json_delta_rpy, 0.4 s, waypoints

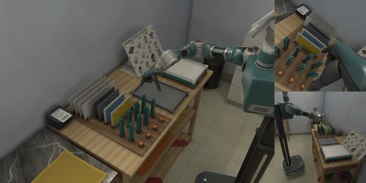R 573 -65 1097, -7 8 -99, 96 -27 -9, 72, tips 15 -12 123, 16 105 124, 6 44 74, -10 40 67, -22 39 60. Base. Camera 373 1052 2010, 18 -74 -64, -97 -24 0

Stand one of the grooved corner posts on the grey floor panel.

{"arm": {"position": {"x": 16.0, "y": -12.2, "z": 5.0}, "rotation": {"roll": -5.0, "pitch": -4.2, "yaw": -5.3}, "thumb": {"thumb_x": -0.2, "thumb_y": 0.3, "thumb_z": 0.1}, "index": {"index_x": 0.1, "index_y": 0.2, "index_z": 0.4}, "middle": {"middle_x": 0.0, "middle_y": 0.0, "middle_z": -0.1}, "ring": {"ring_x": 0.0, "ring_y": 0.1, "ring_z": -0.2}, "little": {"little_x": 0.8, "little_y": -0.4, "little_z": -0.3}}}
